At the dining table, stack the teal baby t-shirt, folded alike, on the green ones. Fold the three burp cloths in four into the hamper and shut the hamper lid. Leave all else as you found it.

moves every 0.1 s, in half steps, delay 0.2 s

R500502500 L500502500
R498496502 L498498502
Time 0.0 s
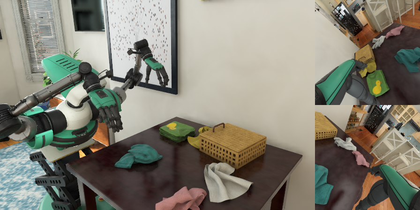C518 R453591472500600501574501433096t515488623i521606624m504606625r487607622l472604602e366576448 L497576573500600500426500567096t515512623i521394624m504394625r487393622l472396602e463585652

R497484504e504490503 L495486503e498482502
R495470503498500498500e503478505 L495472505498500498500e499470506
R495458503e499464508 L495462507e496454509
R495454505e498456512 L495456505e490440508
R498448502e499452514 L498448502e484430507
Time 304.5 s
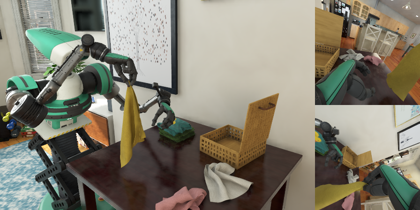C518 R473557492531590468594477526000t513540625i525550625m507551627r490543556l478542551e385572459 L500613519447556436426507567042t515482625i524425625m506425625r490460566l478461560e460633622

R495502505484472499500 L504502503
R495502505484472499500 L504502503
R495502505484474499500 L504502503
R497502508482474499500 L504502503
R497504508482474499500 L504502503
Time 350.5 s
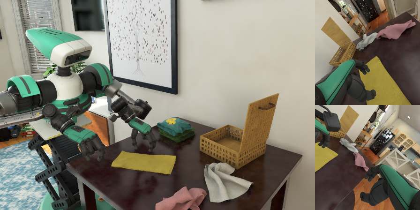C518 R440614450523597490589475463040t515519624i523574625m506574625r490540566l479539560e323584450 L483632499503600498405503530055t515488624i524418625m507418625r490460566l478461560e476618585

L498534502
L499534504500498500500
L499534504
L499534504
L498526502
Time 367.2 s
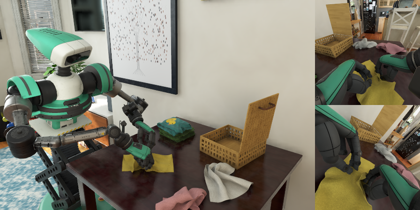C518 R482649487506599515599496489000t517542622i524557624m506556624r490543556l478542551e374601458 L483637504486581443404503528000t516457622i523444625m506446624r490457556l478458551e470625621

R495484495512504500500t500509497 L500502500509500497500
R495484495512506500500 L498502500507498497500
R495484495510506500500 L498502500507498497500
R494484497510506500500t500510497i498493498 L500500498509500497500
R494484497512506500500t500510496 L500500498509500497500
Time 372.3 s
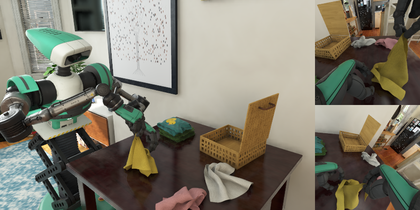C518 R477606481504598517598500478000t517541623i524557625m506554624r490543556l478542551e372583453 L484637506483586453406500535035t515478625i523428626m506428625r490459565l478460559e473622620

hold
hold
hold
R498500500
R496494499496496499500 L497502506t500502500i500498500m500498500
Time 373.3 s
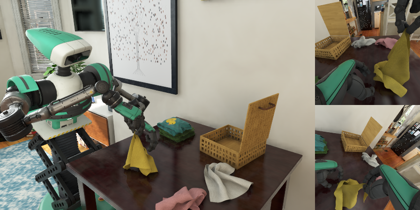C518 R476603480503599513598499483000t517541623i524557625m506554624r490543556l478542551e372581452 L483637507483587454407501536038t514480625i523426626m506426625r490459566l479461560e473621621

R484466499482478501500 L503490517503506496500
R482468499484478501500 L507488516505506495500
R484468499482478501500 L507486516505506495500
R484472499482478501500 L507486516503506496500
R484472501484478499500 L512488514503506496500
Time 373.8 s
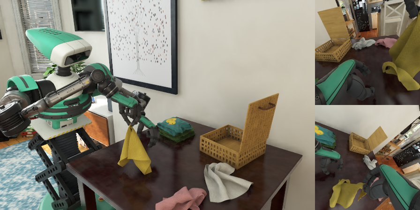C518 R471593479502600496600498505000t517541623i524557625m506554624r490543556l478542551e372576452 L484634512484589458409503541039t514480625i523426626m506426625r490459566l479461560e475617625

R484474501484478499500 L514486513503508494500
R482476499484476497500 L516486513505508493500
R482476501487476494500 L518484513506508491500
R480478500487476494500e481488495 L525482510506510489500
R480478500487474494500e479488494 L531482510506510489500
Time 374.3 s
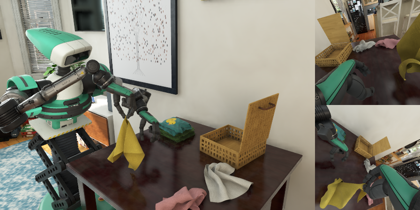C518 R467585478506598481596499526000t517541623i524557625m506554624r490543556l478542551e370572451 L487629516486591462412506547039t514480625i523426626m506426625r490459566l479461560e476612629

R479478502487474494500 L533480508506510489500
R479480502489476494500 L535480506506510491500
R481480503489476494500 L538480505506508491500
R482482501487476492500 L538480503506508489500
R479484502487476492500 L538482501506510489500
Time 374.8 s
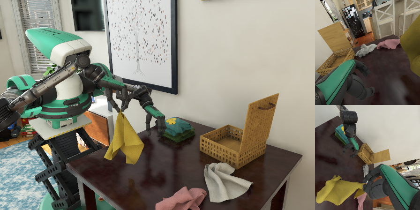C518 R463579478517595473588498547000t517541623i524557625m506554624r490543556l478542551e364571450 L495624519491594468417511555039t514480625i523426626m506426625r490459566l479461560e478607631

R479484502489474494500 L536484500506510489500
R483486503489474494500 L535484498506508489500
R485488503487476494500 L531486495504508489500
R483490503489476492500 L528490493504508491500
R483490503494474491500 L526492490502504490500
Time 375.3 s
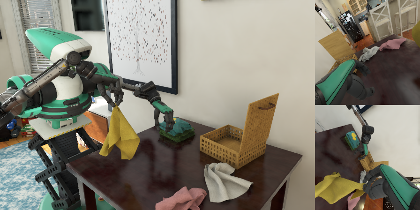C518 R458573479532589468573498568000t517541623i524557625m506554624r490543556l478542551e359572448 L507618519499597474424516564039t514480625i523426626m506426625r490459566l479461560e481604628

R485490503496474491500 L524492490500502490500
R485490503496474491500 L524492490500502488500
R485492503494474491500 L526492490500502488500
R485494503494474489500 L526492488500502490500
R485492503496474489500e486506498 L525494486498502489500
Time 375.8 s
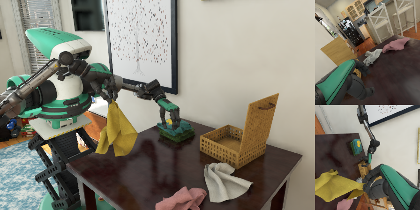C518 R454569480548583471555498584000t517541623i524557625m506554624r490543556l478542551e355575448 L514615517507597476429522567039t514480625i523426626m506426625r490459566l479461560e482604625

R485494503496474491500e490504498 L525496484498502489500
R487494504496474491500e494506499 L527496485500500490500
R489496502496474491500 L525494484500500490500
R489498502496476491500 L523496484500502490500
R491498504497478491500 L519498483500502490500
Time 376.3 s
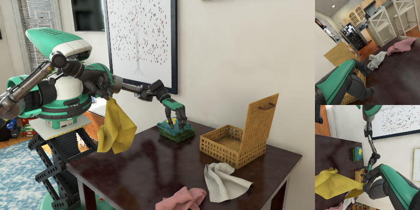C518 R451567481562576480532498595000t517541623i524557625m506554624r490543556l478542551e351578447 L522613513516596476433529568039t514480625i523426626m506426625r490459566l479461560e483605620

R493500503497482493500 L515502486499500492500
R495500503497486495500 L512500490499500494500
hold
R498502502
R498502500
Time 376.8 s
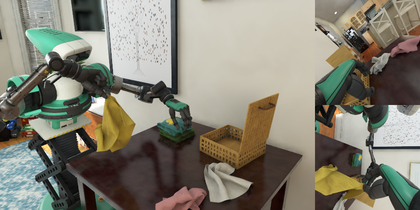C518 R449566482570571491514500599000t517541623i524557625m506554624r490543556l478542551e351581447 L527612509523594475436534569039t514480625i523426626m506426625r490459566l479461560e484606616

hold
hold
hold
hold
hold
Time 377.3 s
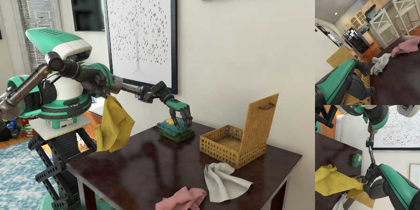C518 R449565482570571491513500599000t517541623i524557625m506554624r490543556l478542551e351581447 L528612509523594475436534569039t514480625i523426626m506426625r490459566l479461560e484606616

hold
hold
hold
hold
hold
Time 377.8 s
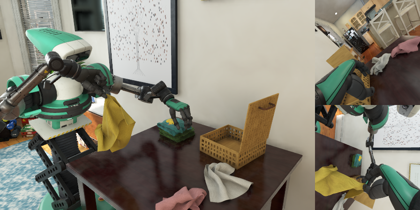C518 R449565482570571491513500599000t517541623i524557625m506554624r490543556l478542551e351581447 L528612509523594475436534569039t514480625i523426626m506426625r490459566l479461560e484606616

hold
hold
hold
hold
hold
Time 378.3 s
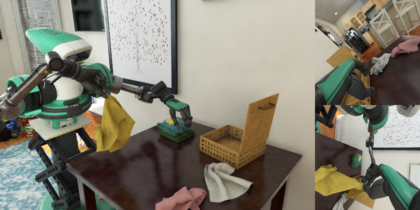C518 R449565482570571491513500599000t517541623i524557625m506554624r490543556l478542551e351581447 L528612509523594475436534569039t514480625i523426626m506426625r490459566l479461560e484606616

hold
hold
hold
hold
hold
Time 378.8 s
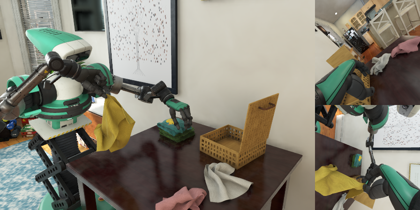C518 R449565482570571491513500599000t517541623i524557625m506554624r490543556l478542551e351581447 L528612509523594475436534569039t514480625i523426626m506426625r490459566l479461560e484606616

hold
hold
hold
hold
hold
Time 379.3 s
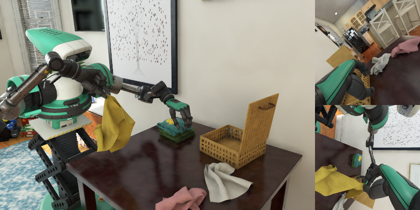C518 R449565482570571491513500599000t517541623i524557625m506554624r490543556l478542551e351581447 L528612509523594475436534569039t514480625i523426626m506426625r490459566l479461560e484606616

hold
hold
Lm500501500
R500502502500496500500 L498500502501504504500t501505500i500495500m500495500
R501504504500492500500 L497496504501508506500t501506500
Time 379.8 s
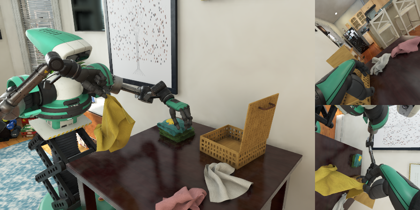C518 R449565482570571491513500599000t517541623i524557625m506554624r490543556l478542551e351581447 L528612509523594475436534569039t514480625i523426626m506426625r490459566l479461560e484606616

R503504509500490500500 L497492506501510508500
R502504511500488500500 L495492507502512513500
R502504511500484500500 L493490507503514517500
R502506511500482500500 L490488508501516516500
R502506511500484500500 L490488508501518516500
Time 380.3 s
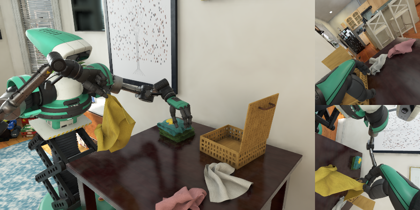C518 R449566483570571495507500600000t517541623i524557625m506554624r490543556l478542551e353581447 L527611510517595475439530573049t515486625i523422626m506421625r490459566l479461560e485604617

R504504513500484500500 L488488508503518517500
R504504513500482500500 L488488508503516517500
R504506513500482500500 L488490508501516516500
R502506511500484500500 L487490506501516516500
R502506513498484500500 L487490506503516517500
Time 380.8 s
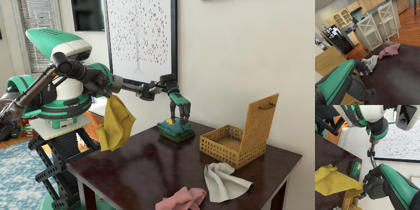C518 R450567487570571508489500599000t517541623i524557625m506554624r490543556l478542551e359583448 L523607512496597476448518583050t515486625i523421626m506421625r490459566l479461560e486602616

R502506513498482500500e518492503 L486490508503518517500
R504506513500482500500 L486490508503518517500e506486487
R504506513500484500500 L486490508503516517500
R502504513500484500500 L484490507503516517500
R502506513500482500500 L482492507501516516500
